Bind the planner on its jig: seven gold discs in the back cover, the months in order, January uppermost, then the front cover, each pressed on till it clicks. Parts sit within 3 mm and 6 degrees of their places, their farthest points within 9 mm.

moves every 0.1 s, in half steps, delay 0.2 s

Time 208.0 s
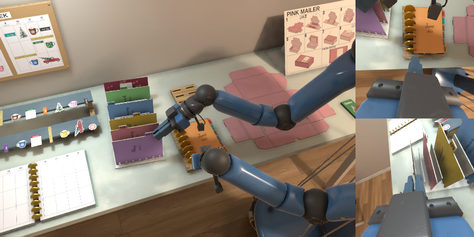C550 R489730425427560468476521595001e608721444 L530735405490582556598500518000e609712353

hold
R505484503
R510466508
R515448514
R519434517
R522428519
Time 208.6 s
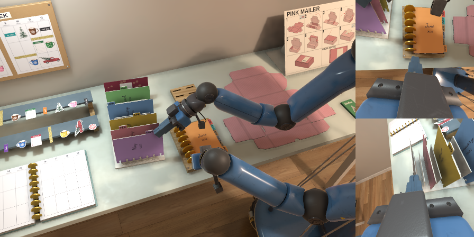C550 R491726426427561468476521595001e607721445 L529735405490582556598500518000e609712353

R522428521
R522428521
R520426521
R520426521
R522428521
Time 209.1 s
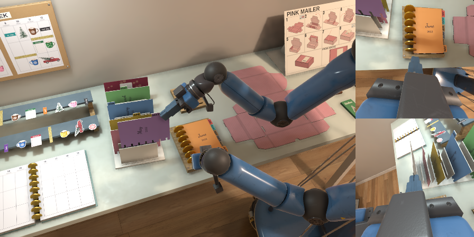C550 R496706432427560468476521595001e602718447 L530735405490582556598500517000e609712353

R525444514494506501500
R528462509489514506500
R531482505485522509500
R533494500481526509500
R536506496480528512500
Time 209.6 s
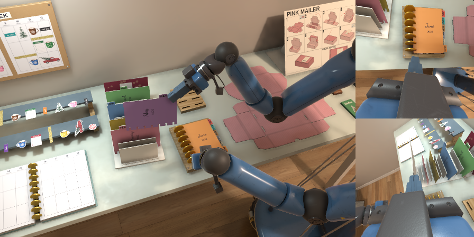C550 R503691436423557471483525595001e603719448 L529735405490582556598500517000e609712353

R537514493478528512500
R540520495478528512500
R540524495478528512500
R542528495478528514500
R542530495480528514500
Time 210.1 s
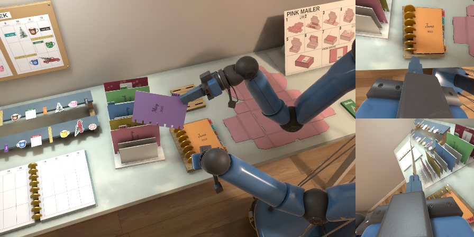C550 R513695435412543483504544590001e623728444 L529735405490582556598500517000e609712353

R542532497480530514500
R542534499480530514500
R544534498480528516500
R545536500482530515500
R547538502482532513500
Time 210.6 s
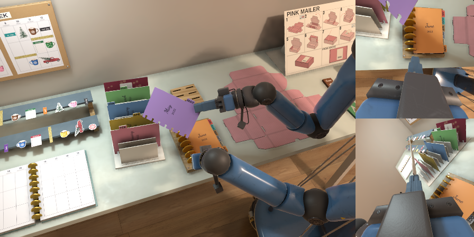C550 R525703434405530502521562576001e648732444 L530735405490582556598500517000e609712353

R547540500482530513500
R547542500482530513500
R547544500482532511500
R548546498481532509500
R548546496479530510500
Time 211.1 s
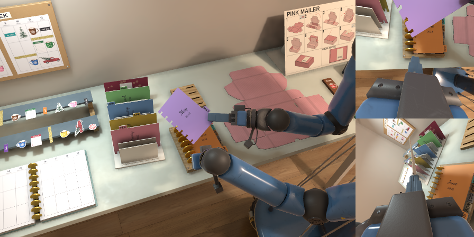C550 R538715434405520525531576557001e662731450 L530735405490582556598500517000e609712353

R548544494475528510500
R547542490474526513500
R542542486474524513500
R538540487476520512500
R530536489477518510500
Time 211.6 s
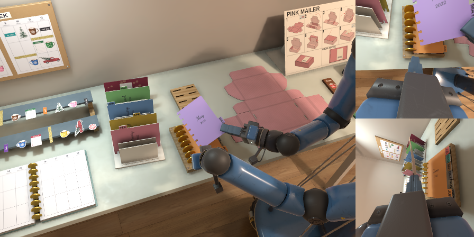C550 R551727432413518545534589530001e663731455 L530735405490582556598500518000e609712353

R523532490483514507500
R511526494490508504500
R502518498
R498510498
hold
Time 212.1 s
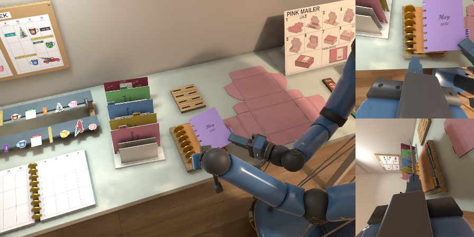C550 R557736429418520553530595512001e661731456 L530735405490582556598500518000e609712353

hold
hold
R491510495 L501500526
R480520491 L501502555
R476518492 L502502579
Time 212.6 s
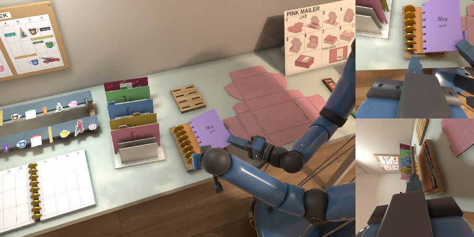C550 R556738429418520553531594512001e660731455 L530735407490582556598500518000e608712353

R476512492 L501504589
R478506492 L501510587
R483502493 L497518578
R489498496 L494526558
L490530536
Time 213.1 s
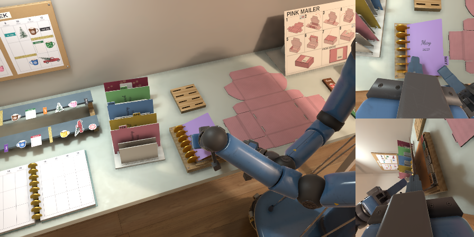C550 R550741427418520553530595512001e656732450 L529738429491583556598500517000e606706364

L493520516
hold
hold
hold
hold
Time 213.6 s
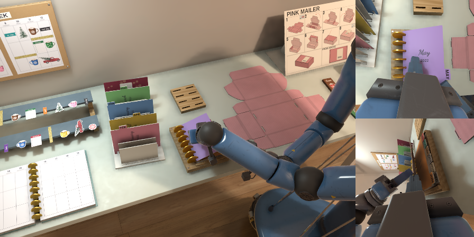C550 R550741426418520553531595512001e656732450 L528742434490582556598500517000e605704367

R500500500 L500512502
R500500498500500500512 L498522502
L500516502
L500506500
hold
